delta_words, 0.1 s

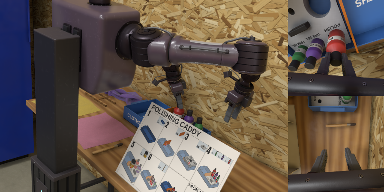R 388 624 1326, -14 98 15, 74 0 67, 40. L 225 713 1608, 31 95 5, -13 -1 99, 24. Base. Camera 846, 3 39 92, 100 -8 0

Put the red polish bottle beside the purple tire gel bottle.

R right 0 L down 1 tipaway 0 open 26 B500500500
